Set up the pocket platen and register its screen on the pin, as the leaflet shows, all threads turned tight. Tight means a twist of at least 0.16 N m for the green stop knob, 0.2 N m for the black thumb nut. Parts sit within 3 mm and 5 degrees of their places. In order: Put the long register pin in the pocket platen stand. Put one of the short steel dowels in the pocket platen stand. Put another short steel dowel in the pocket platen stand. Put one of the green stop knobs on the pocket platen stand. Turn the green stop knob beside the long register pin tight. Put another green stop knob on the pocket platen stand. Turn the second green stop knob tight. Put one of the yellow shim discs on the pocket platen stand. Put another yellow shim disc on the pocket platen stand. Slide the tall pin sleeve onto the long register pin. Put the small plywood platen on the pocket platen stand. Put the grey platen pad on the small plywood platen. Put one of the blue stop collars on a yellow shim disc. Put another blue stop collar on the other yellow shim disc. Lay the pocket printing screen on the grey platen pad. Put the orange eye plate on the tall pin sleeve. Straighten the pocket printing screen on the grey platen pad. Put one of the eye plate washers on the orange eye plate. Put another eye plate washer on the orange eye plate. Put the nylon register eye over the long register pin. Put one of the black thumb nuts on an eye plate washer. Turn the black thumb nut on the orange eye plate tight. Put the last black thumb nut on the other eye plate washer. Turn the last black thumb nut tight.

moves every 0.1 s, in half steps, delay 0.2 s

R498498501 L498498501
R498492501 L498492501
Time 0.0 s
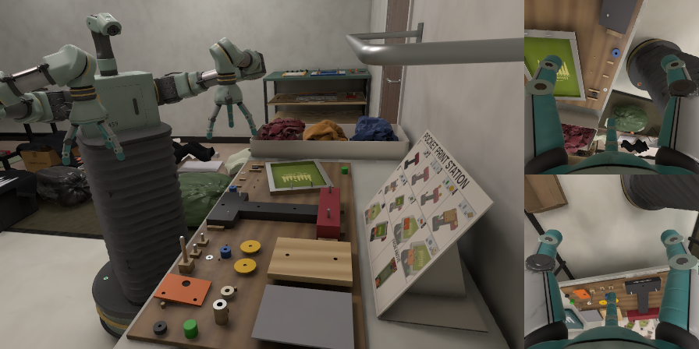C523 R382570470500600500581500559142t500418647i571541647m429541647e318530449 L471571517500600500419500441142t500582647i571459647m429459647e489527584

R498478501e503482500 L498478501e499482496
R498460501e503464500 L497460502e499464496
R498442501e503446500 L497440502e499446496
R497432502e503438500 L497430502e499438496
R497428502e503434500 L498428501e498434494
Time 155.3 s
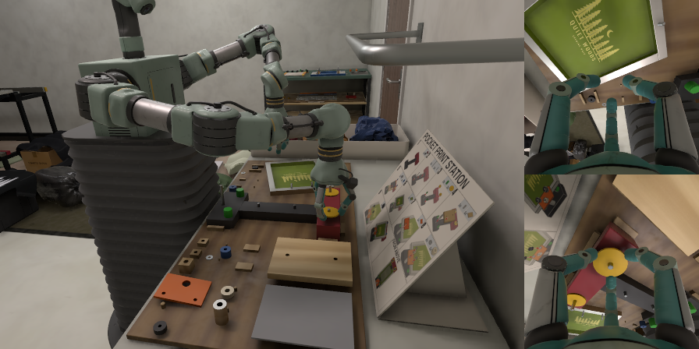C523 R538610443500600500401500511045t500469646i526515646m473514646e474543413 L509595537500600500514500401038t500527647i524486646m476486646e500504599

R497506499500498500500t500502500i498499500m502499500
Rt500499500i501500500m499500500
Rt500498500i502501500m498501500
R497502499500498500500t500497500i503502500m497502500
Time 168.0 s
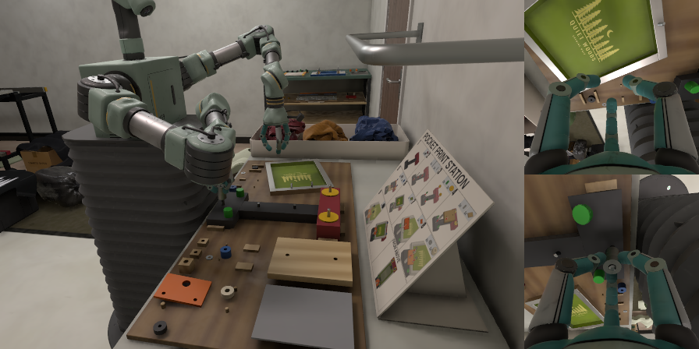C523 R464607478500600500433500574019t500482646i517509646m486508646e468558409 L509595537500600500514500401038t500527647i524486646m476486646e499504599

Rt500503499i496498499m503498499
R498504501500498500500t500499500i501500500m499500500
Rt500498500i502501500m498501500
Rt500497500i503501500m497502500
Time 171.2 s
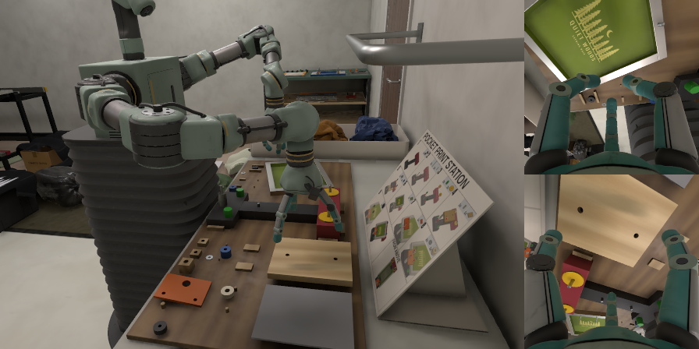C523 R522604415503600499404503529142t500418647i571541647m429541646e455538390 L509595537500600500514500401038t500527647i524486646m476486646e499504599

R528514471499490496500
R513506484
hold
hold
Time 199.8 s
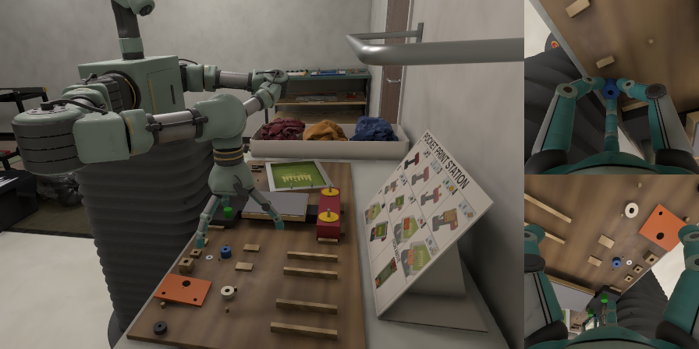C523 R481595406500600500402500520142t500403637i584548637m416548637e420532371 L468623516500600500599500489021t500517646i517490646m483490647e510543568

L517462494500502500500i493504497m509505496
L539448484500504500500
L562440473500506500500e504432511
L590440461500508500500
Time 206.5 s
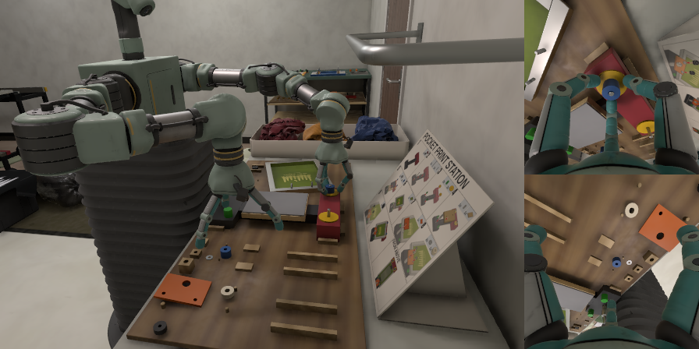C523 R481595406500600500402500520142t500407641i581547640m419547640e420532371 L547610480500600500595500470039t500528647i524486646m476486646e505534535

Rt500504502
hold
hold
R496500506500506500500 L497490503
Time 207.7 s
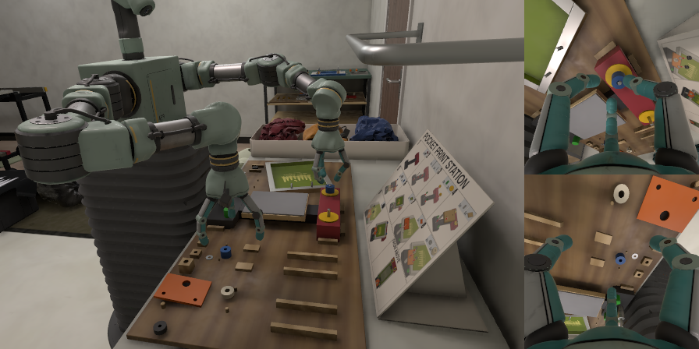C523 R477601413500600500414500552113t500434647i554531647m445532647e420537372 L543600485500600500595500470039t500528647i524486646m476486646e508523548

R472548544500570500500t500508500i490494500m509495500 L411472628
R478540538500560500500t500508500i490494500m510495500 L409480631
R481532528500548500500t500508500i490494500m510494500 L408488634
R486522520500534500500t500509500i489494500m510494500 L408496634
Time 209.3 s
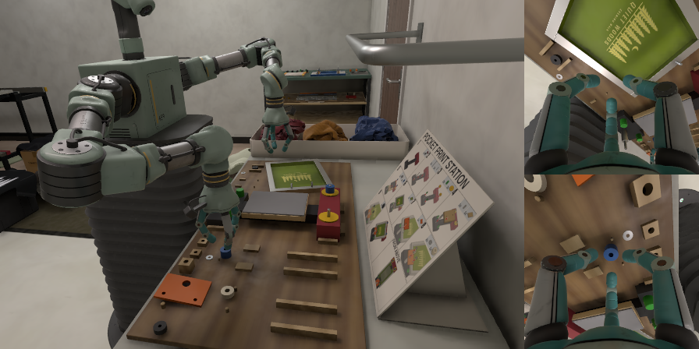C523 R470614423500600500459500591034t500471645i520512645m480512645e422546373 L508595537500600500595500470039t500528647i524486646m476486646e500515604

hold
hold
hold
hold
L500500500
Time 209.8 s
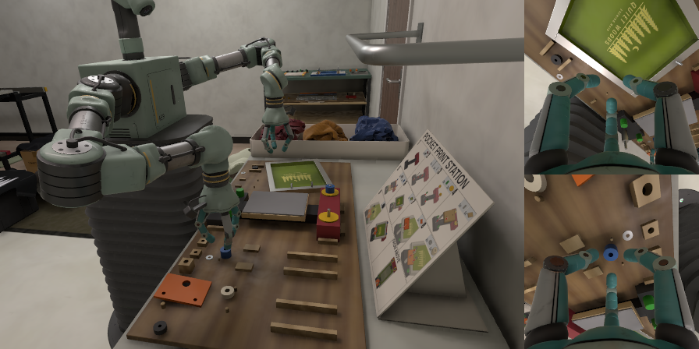C523 R470614423500600500459500591042t500470646i525514646m475515647e422546373 L508595537500600500595500470039t500528647i524486646m476486646e500515604

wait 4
R499504503
R501510502500502500500
R501524502
R501534502
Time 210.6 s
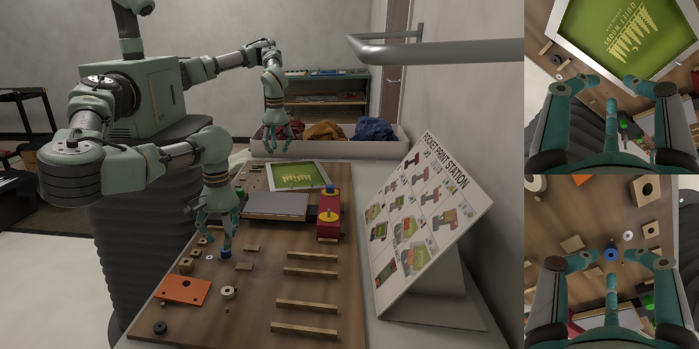C523 R470614423500600500459500591042t500470646i525514646m475515647e422546373 L508595537500600500595500470039t500528647i524486646m476486646e501516603

R501538502
R499536503t500504500i497498500m504498500
R499526503499502498500t500505500
R498518501t500505500i497498500m504497500
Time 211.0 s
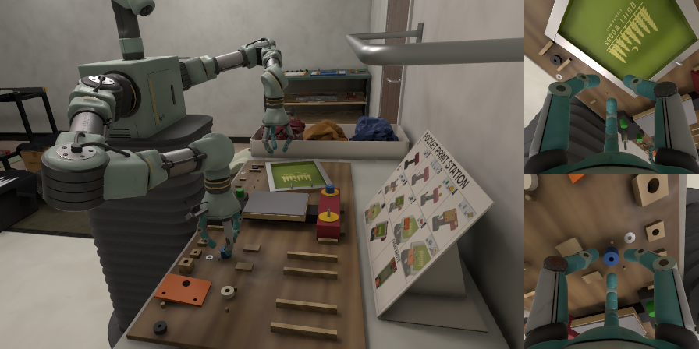C523 R471619423499600500459500591042t500471646i525514646m475514647e423549374 L508595536500600500595500470039t500528647i524486646m476486646e501516603

Rt500505500i497498500m504497500
Rt500505500i497498500m504497500
Rt500505500i496498500m505498500
Rt500505500m505498500
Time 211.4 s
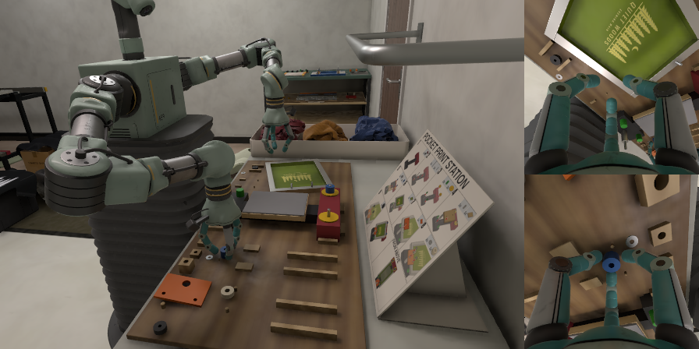C523 R471622423500600500460500592031t500477646i521512646m480511647e422550374 L508595537500600500595500470039t500528647i524486646m476486646e501516603

Rt500505500i496498500m505498500
Rt500499500m500499500
Rt500502499i498499499m503498498
Rt500506497i494497497m508495496
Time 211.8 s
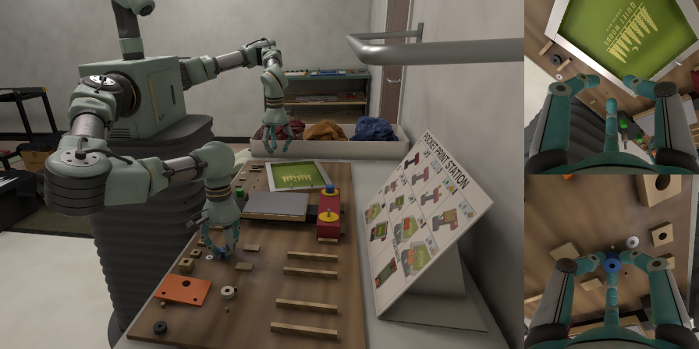C523 R471622423500600500460500592023t500481647i518510647m483510647e422550374 L508595537500600500595500470039t500528647i524486646m476486646e501516603

Rt500508497i493496497m509495496
hold
Ri494496497
R499492503
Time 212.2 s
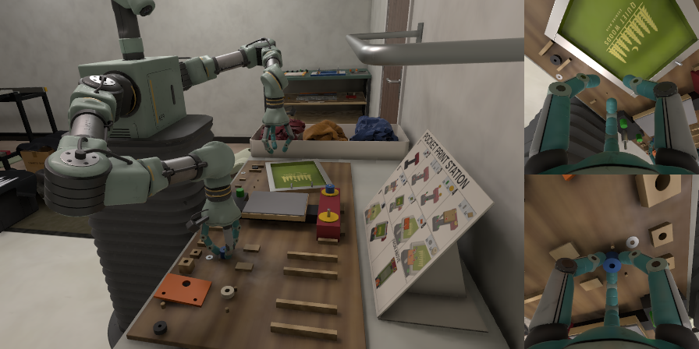C523 R471622423500600500460500592021t500482646i517510646m484510647e422550374 L508595536500600500595500470039t500528647i524486646m476486646e501516603

R501486502500498500500
R508470505500494500500
R520456508500488500500
R547442517500478500500
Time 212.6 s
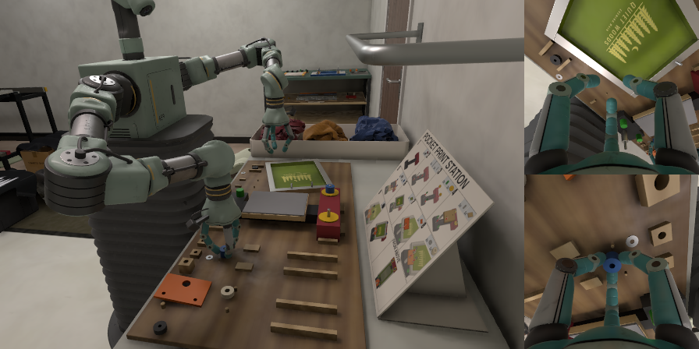C523 R471621423500600500459500591021t500482646i517510646m485510647e423550374 L508595536500600500595500470039t500528647i524486646m476486646e501516603

R577432523500466500500
R608430533500450500500
R631434539500440500500
R647440546500432500500
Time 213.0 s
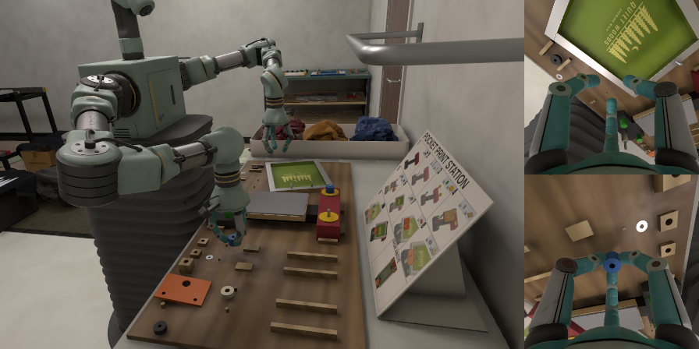C523 R481612426500600500446500584021t500482646i517510646m485510647e431546376 L508595536500600500595500470039t500528647i524486646m476486646e501516603

R654446548500430500500m507494496
R658454549499428498500
R660460548499428498500t500507497i493495497m508493496
R658468549499430498500t500508496i492495496m509493495
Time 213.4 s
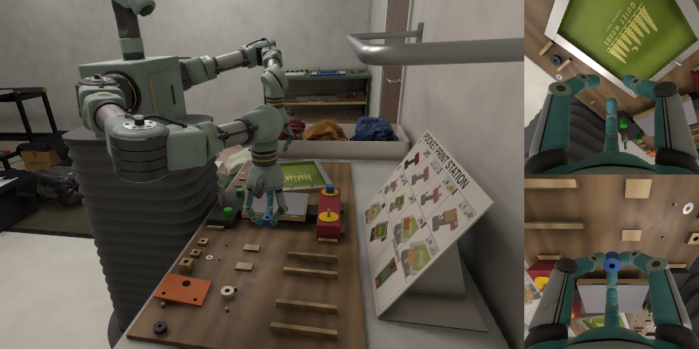C523 R504604433499600500419499559021t500482646i517510646m484509646e451540387 L508595537500600500595500470039t500528647i524486646m476486646e501516603

R651474547499434498500t500509496i490494495m510492494
R630482540499442498500
R605488532499452498500i491494496m510492495
R574492522499466496500m510493495
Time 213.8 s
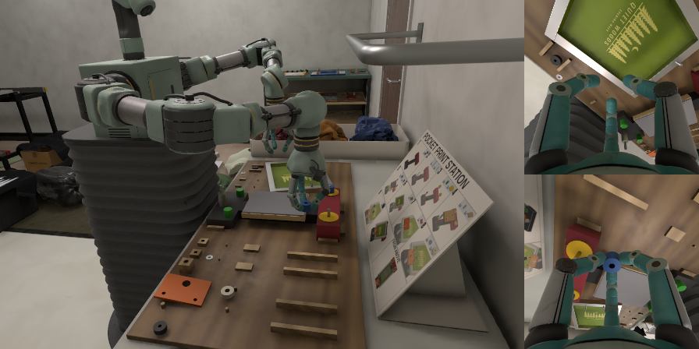C523 R528600440499600500404499527021t500482646i517510646m485509646e468535403 L508595537500600500595500470039t500528647i524486646m476486646e501516603

R548496514499478496500
Rt500507497i493495497m508493496
Rt500506498i494496498m506494497
hold
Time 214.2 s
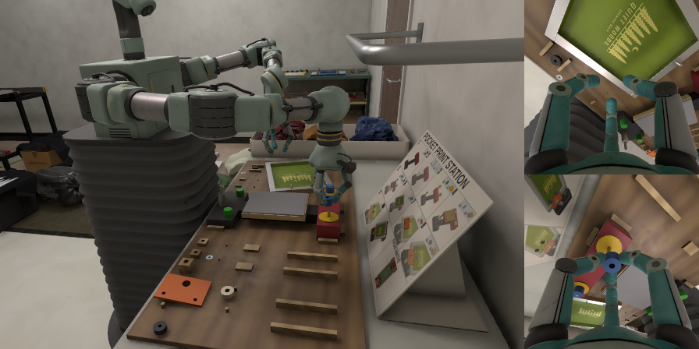C523 R538600443500600500401500512021t500482646i517510646m485509646e475534413 L508595537500600500595500470039t500528647i524486646m476486646e500516603

Ri494496497
Rt500507497m507495497
hold
hold
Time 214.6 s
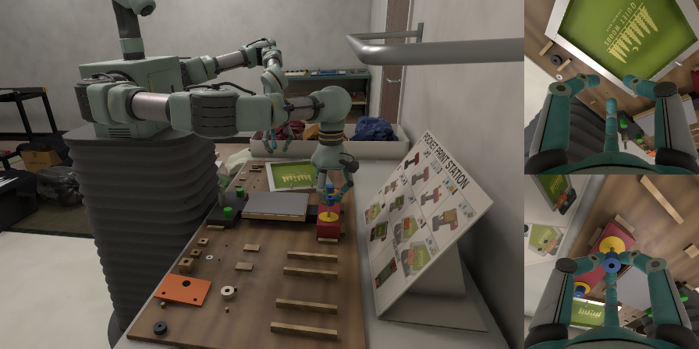C523 R539600443500600499401500511021t500482647i517510646m484509647e475534413 L508595537500600500595500470039t500528647i524486646m476486646e500516603

hold
hold
R497498497
hold
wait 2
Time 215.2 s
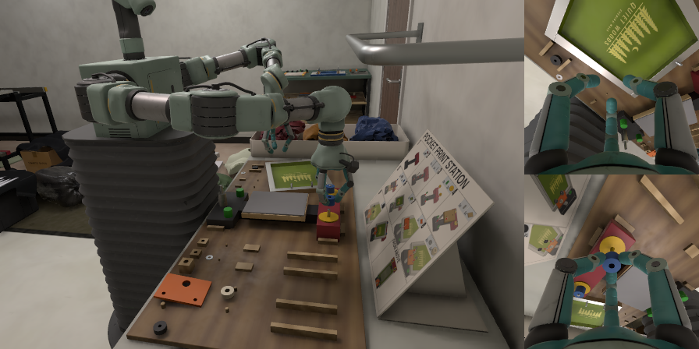C523 R539600443500600499401500511021t500482647i517510646m484509647e475534413 L508595537500600500595500470039t500528647i524486646m476486646e500516603

Ri495495497
hold
hold
hold
hold
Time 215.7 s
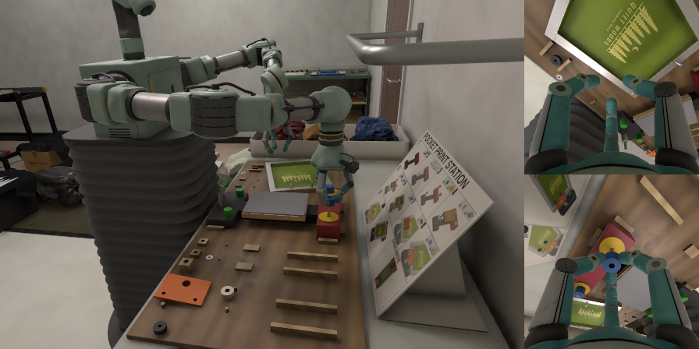C523 R539600443500600500401500511021t500482647i517509646m484509647e475534413 L508595537500600500595500470039t500528647i524486646m476486646e500516603

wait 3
R497502503
R496508506
R496518506
R495524504
R497524503
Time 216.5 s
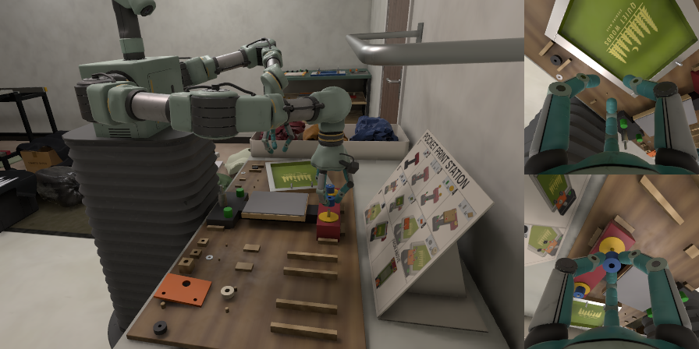C523 R539601443500600500401500511021t500482647i517509646m484509647e475535413 L508595537500600500595500470039t500528647i524486646m476486646e500516603

R496518501
R498510501
hold
hold
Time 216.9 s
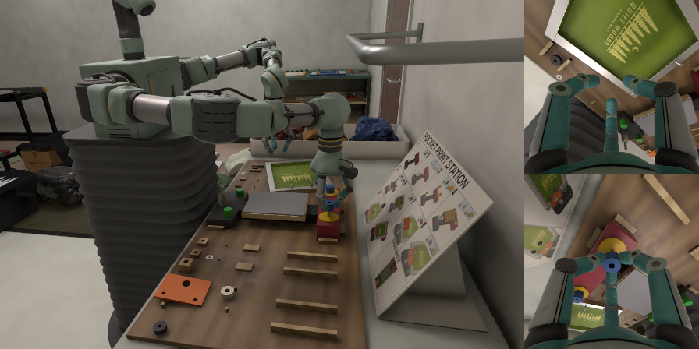C523 R538604444500600500401500511021t500482647i518509646m484509647e475537413 L508595537500600500595500470039t500528647i524486646m476486646e500516603

hold
hold
R496506501
R496514501
R496520501
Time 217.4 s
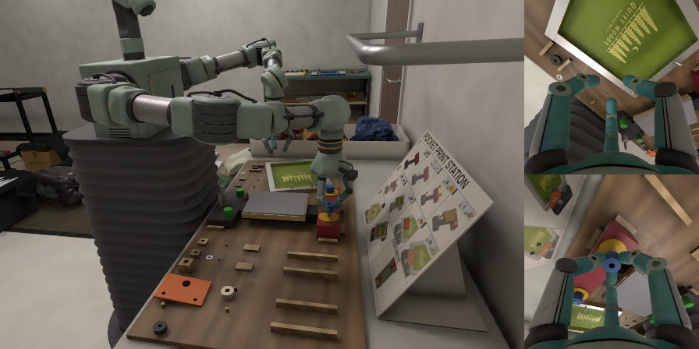C523 R539605444500600499401501511021t500482647i518509646m484509647e475537413 L508595537500600500595500470039t500528647i524486646m476486646e500516603

R498522501
R498520501i494496498m505494497
R498514501t500505498i495497498m504495498
R496508501500498500500t500502499i498499499m501498499
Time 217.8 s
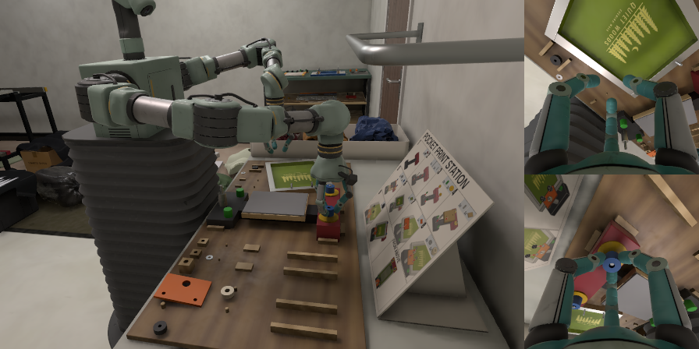C523 R539609444500600499401500511021t500482647i518509646m485509647e475539414 L508595537500600500595500470039t500528647i524486646m476486646e501516603

Rt500499500i501500500m499500500
Rt500498500i502501500m498501500
R496502499501498502500t500497500i503501500m497502500
R497500499t500496500i504502500m496502500
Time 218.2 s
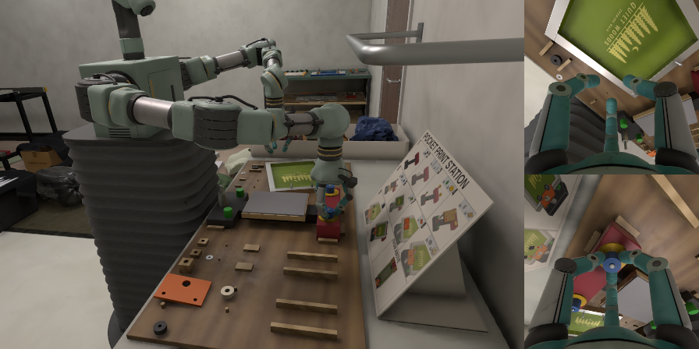C523 R538610444500600499401500511025t500480647i519510646m483510647e475540414 L508595537500600500595500470039t500528647i524486646m476486646e500516603

Rt500493500i506504500m493504500
Ri503503500
hold
R497494499
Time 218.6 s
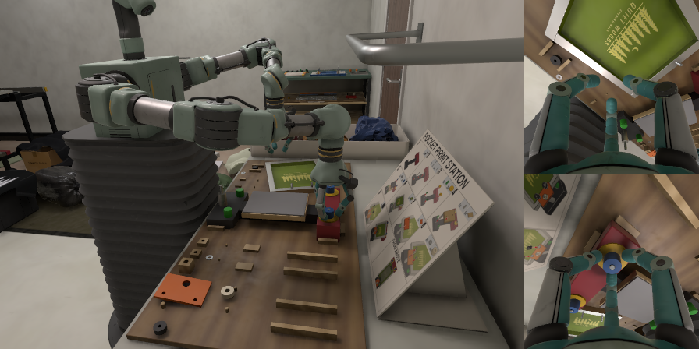C523 R538610444500600500400500510038t500473647i524513646m477513647e475540414 L508595537500600500595500470039t500528647i524486646m476486646e500516603

R497488499 L493502505500502500500
R498478501 L487510511500504500500t500503500i502499500m498499500
R499462509499498498500 L474526522500510500500
R501448521499494498500t500497500i502501500m498501500 L462542535500514500500t500502500m498499500
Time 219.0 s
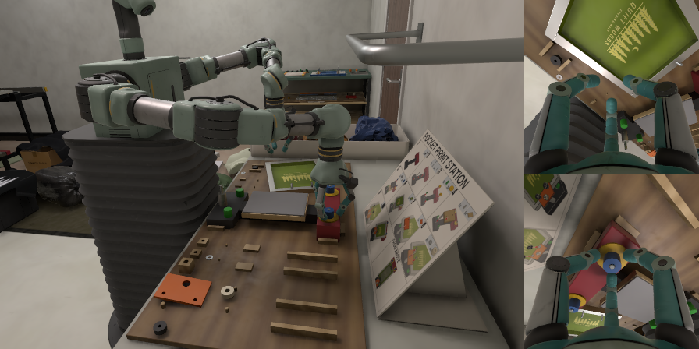C523 R538609444500600500400500510040t500472647i524514646m476514647e475539414 L508596537500600500595500469040t500528647i524486646m476486646e500516604

R505442547500488500500 L451560546500520500500
R511444577500480500500t500498500 L443572555500524500500
R516458609500472500500 L443574553500524500500
R523474634500466500500 L448570549500522500500e486536533
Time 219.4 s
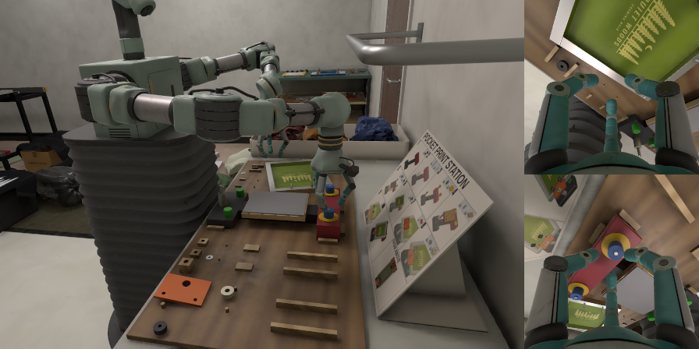C523 R539601449500600500400500505044t500470647i526515646m474515647e477535417 L502604543500600500592500461044t500530647i526485647m474485646e499521609

R525490649500462500500 L460554536500518500500e490528525
R526502652500462500500 L473538525e493522515
R522512643500464500500 L483520513500506500500e496516508
R520518625502468499500 Le499508503
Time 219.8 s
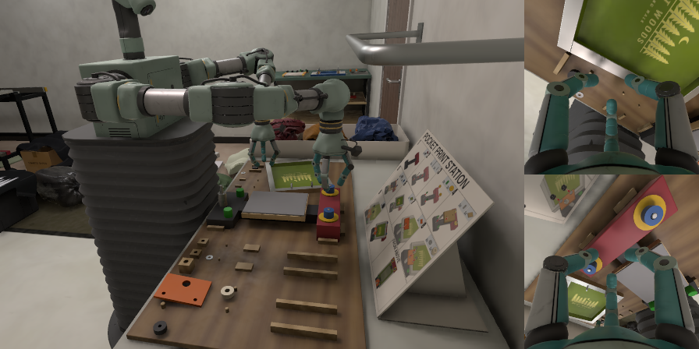C523 R544599471500600499401500486044t500470647i526515646m474515647e484533433 L495614550500600500587500451044t500530647i526485647m474485646e496526614

R514514595502476499500 L494500500500502500500
R509510565501482497500
R502504535
hold
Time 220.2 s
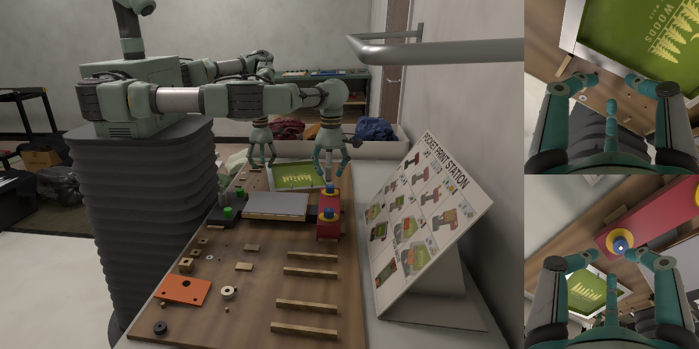C523 R547602488500600500404500472044t500470647i526515646m474515647e487535450 L494615551500600500587500450044t500530647i526485647m474485646e496527614

hold
hold
hold
hold
hold
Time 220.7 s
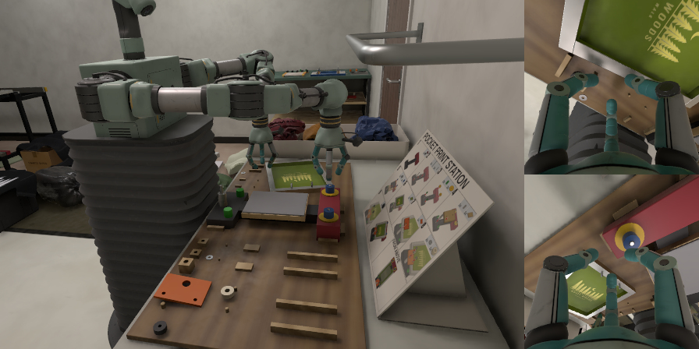C523 R547602490500600500405500469044t500470647i526515646m474515647e487535452 L494615551500600500587500450044t500530647i526485647m474485646e496527614

hold
L497498497
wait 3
B500501500
B500509500
B501522500
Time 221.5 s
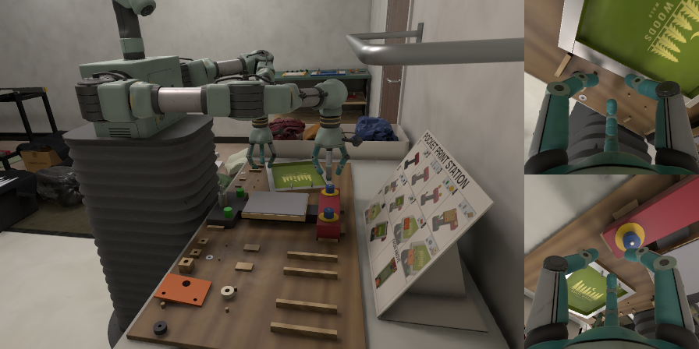C523 R547602490500600500405500469044t500470647i526515646m474515647e487535452 L494615550500600500587500450044t500530647i526485647m474485646e496527614

R498498505 B502535499
B502542499
B502541500
B502531500
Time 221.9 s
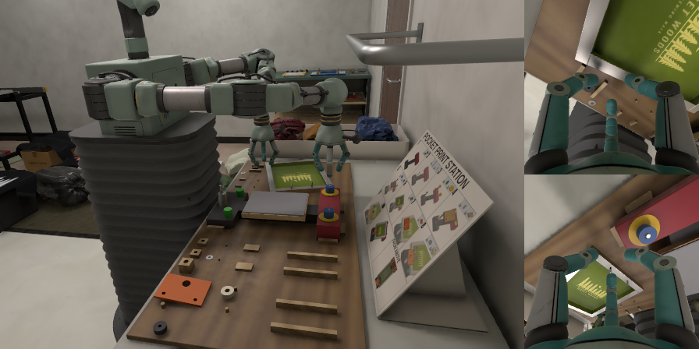C523 R550602501500600500405500470044t500470647i526515646m474515647e490535464 L497615562500600500586500450044t500530647i526485647m474485646e499527626

B501515500
hold
hold
hold
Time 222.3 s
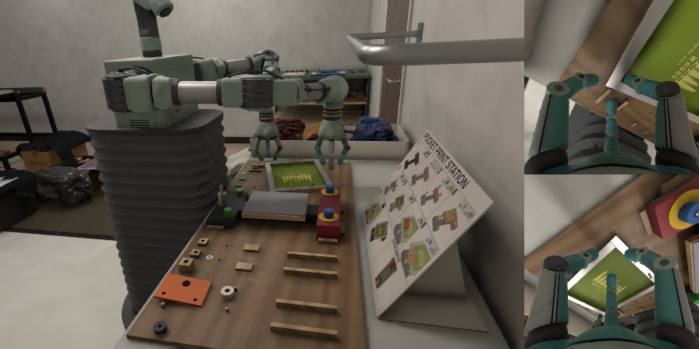C523 R553602510500600499405500469044t500470647i526515646m474515647e493535471 L500615571500600500587500450044t500530647i526485647m474485646e502527633

hold
hold
hold
hold
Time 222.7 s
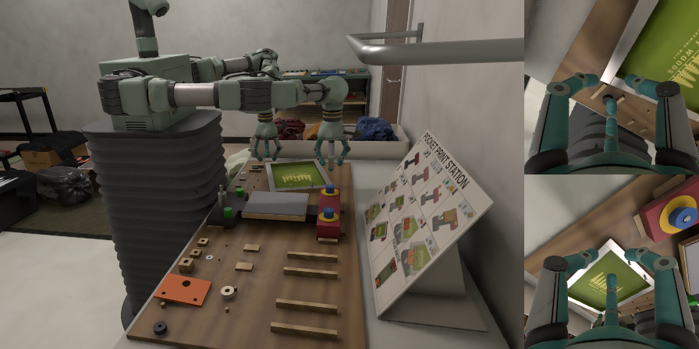C523 R552602510500600500405500469044t500470647i526515646m474515647e492535472 L500615570500600500586500450044t500530647i526485647m474485646e502527634

hold
R494506496 L497506497
R496516501 L497516503
R495538504 L498534505
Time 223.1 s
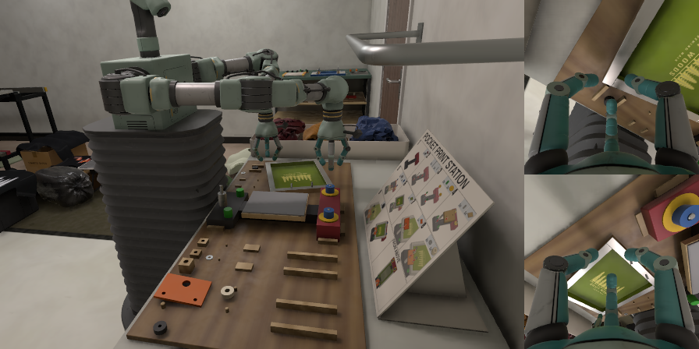C523 R552602509500600500405500470044t500470647i526515646m474515647e492535472 L500615570500600500586500450044t500530647i526485647m474485646e502527634

R497556503 L500542504
R496572501 L499540503
R496580500 L497528499
R496576500 L497514499
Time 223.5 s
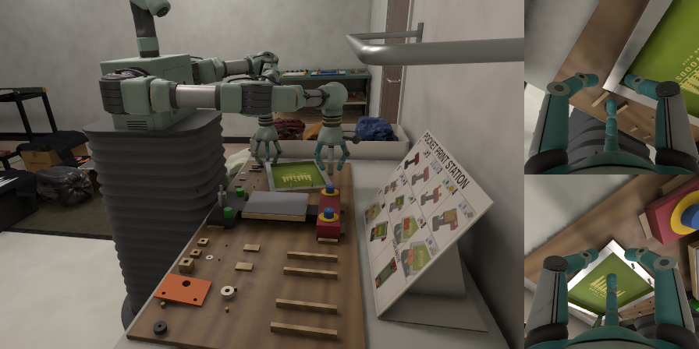C523 R552610510500600500405500470044t500470647i526515646m474515647e492540473 L500621571500600500587500450044t500530647i526485647m474485646e502531634

R495566498t500505500i497498500m504498500 L497506499t500496500i497502500m503502500
R496548500t500506500i496498500m505497500 Lt500495500i496502500m504502500
R497530497t500506500 Lt500495500i496502500m504502500
R496516500t500506500i496498500m505497500 Lt500495500i496502500m504502500
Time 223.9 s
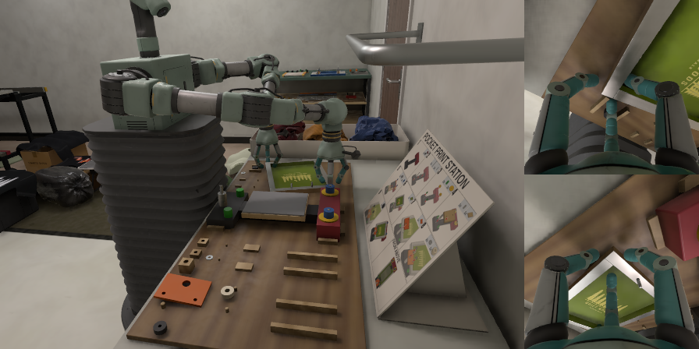C523 R552621510500600500405500470038t500474647i524514646m477514647e492547476 L500623571500600500586500450039t500528647i524486647m476486646e502532633

Rt500506500i496498500m505497500 Lt500500499i496502500m500499500
R496500500500498500500t500506500i496498500m505497500 Lt500501500i496503500m499499500
Rt500506500i496498500m500499500 Li496503500
Rt500503500i501500500 Li496503500
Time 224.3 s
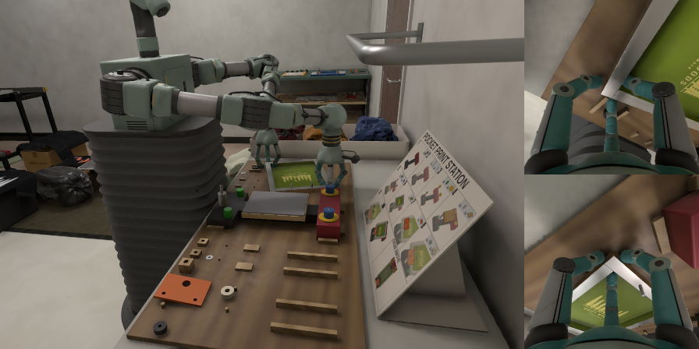C523 R552623510500600500405500469027t500481647i520512647m481511647e491548477 L500623571500600500586500450035t500527646i519489647m476487647e502533633

Rt500506497i492495497m509494496 Li496502500
Rt500512493i484491492m518489491 Li495502500
Rt500517490i478488487m523486486 Lt500494498i492504496m509505497
Ri480489488m519487488 Lt500487495i485509491m517509493
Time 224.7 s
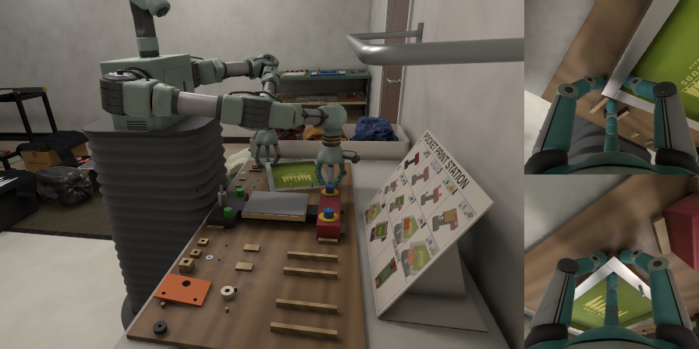C523 R552623510500600500405500469022t500483646i518510646m484511646e491549477 L500623571500600500586500450033t500527647i516491647m476486647e502532633

Rt500516492 Lt500482492i479512486m522512489
Rt500514493i482491491m515487491 Lt500484493i480513486m519508490
Rt500512494i484492492m513488492 Li480514486m517505492
Rt500511495i486493493m511489494 L498496501i480513487m516504493
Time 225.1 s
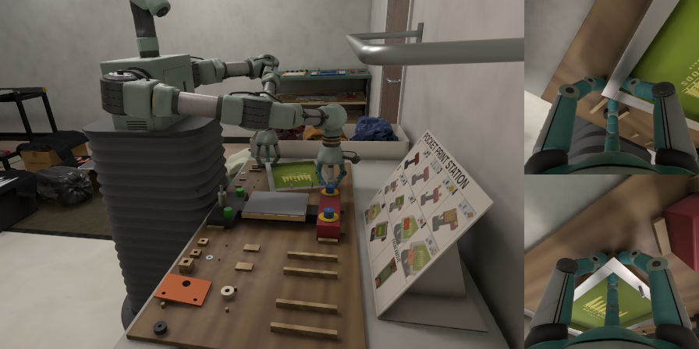C523 R552623510500600500405500469021t500484646i518510646m485511645e491549477 L500623571500600500586500449024t500523645i515491646m481492644e502533633

R496492495t500513494i484492492m513488492 L497492499
R495486493t500514493i482491491m515487491 L498486494
R492472490500502500500t500516491i480490489m517486489 L498470494500502500500i480514486m516503493
R487452483500506500500 L500452494500504500500
R473434467502514499500 L505434492500512500500
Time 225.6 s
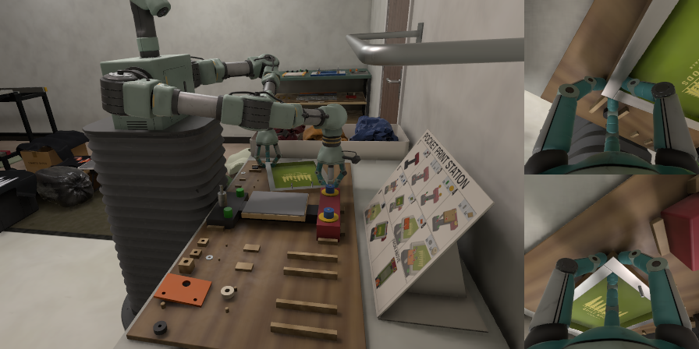C523 R552622510500600500405500469021t500483646i517509646m485511645e491548476 L500622570500600500586500449023t500523645i515492646m483492644e503532633

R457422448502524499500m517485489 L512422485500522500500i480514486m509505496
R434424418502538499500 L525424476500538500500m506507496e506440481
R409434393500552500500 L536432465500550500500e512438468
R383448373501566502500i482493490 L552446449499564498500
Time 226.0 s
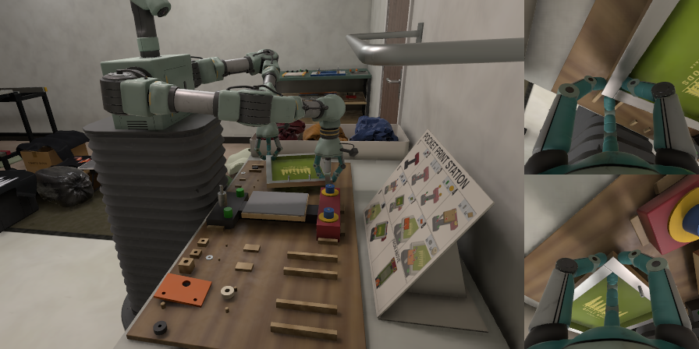C523 R548612503501600500402501479020t500483646i516508645m484510646e491541462 L501612569499600500580501441021t500521645i517492646m489489643e502525633

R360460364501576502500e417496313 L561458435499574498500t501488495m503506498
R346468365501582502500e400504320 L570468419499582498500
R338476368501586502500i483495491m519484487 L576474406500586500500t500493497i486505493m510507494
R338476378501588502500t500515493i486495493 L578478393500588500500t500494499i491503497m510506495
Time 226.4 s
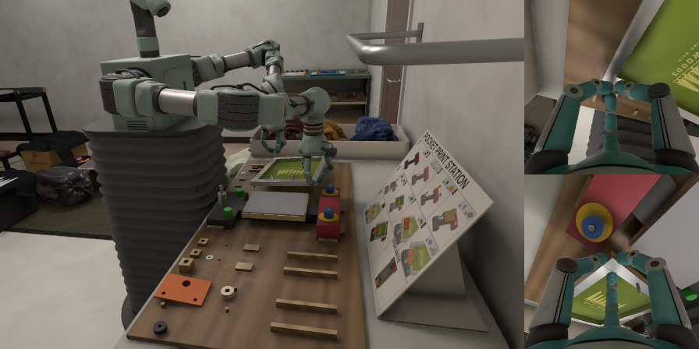C523 R529606483501600500401501516019t500484645i514507644m481511647e480539433 L510605560500600500554500416001t500512641i503501638m491494641e506517624

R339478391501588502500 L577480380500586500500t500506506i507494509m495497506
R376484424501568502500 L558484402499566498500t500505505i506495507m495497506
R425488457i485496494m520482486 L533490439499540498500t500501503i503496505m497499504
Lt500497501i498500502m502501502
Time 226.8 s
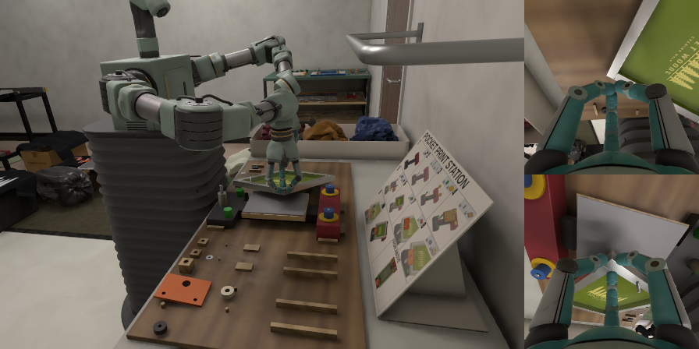C523 R505603466501600500418501557019t500485645i514507644m482511647e461540411 L522603544499600501512501401008t500516646i507497645m489493645e511514606

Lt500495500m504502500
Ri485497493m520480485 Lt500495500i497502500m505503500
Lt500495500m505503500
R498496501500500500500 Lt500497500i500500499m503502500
